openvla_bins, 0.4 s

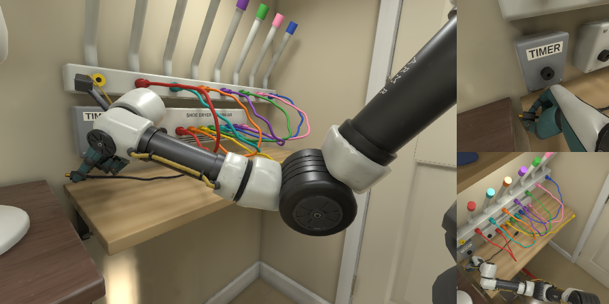R -318 48 476, -68 73 -2, -19 -16 97, 6, tips 14 31 125, 16 59 125, 7 45 63, -10 43 56, -22 42 51. Base. Camera 979, 3 -98 -20

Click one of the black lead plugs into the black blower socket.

129 126 127 128 128 128 0 128 128 128 128 128 128 128 128 128 128 128 128 128 128 128 128 128 128
